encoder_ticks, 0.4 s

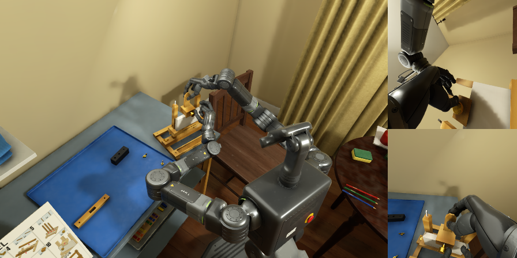R joints 90 10 -39 77 44 -85 54, 653 2 297, 14 47 -87, 99 -2 15, 4, tips 15 37 124, 24 55 126, 7 56 125, -11 42 56, -22 42 51. L joints 87 24 -93 108 -43 -65 56, 601 -32 243, 100 7 0, -4 71 -71, 33, tips 12 -28 123, 24 -75 125, 7 -76 125, -10 -40 66, -21 -39 59. Torso joints 196. Base. Camera -172 621 1137, 54 -44 -72, -58 -81 7
3073,2160,1605,2929,2551,1079,2663,4,15,37,124,24,55,126,7,56,125,-11,42,56,-22,42,51,3037,2321,988,3276,1562,1303,2686,33,12,-28,123,24,-75,125,7,-76,125,-10,-40,66,-21,-39,59,196,0,0,2048

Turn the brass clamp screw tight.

3070,2161,1603,2932,2551,1078,2662,0,15,66,111,19,34,115,5,42,117,-11,43,56,-22,42,51,3030,2361,976,3298,1543,1306,2709,45,19,-15,125,24,-75,125,6,-76,125,-10,-40,65,-21,-39,59,195,0,0,2048
